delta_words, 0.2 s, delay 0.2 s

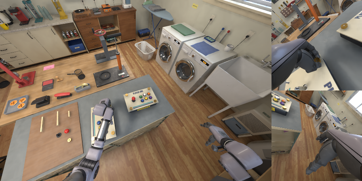R 460 661 80, 0 100 0, 20 0 98, 96, tips 15 -12 123, 26 105 124, 5 106 125, -16 106 122, -40 102 103. L -242 782 337, 6 100 5, 20 4 -98, 15, tips 14 -32 124, 22 -61 125, 5 -64 125, -12 -42 56, -28 -40 51. Base. Head 11 57. Camera 855, 0 84 54, 100 0 0

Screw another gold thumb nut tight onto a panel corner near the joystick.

R left 1 L left 3 up 2 away 3 cw 18 close 15t508454472i498526488m500524487r500500500l500500501 B500500500 E499500
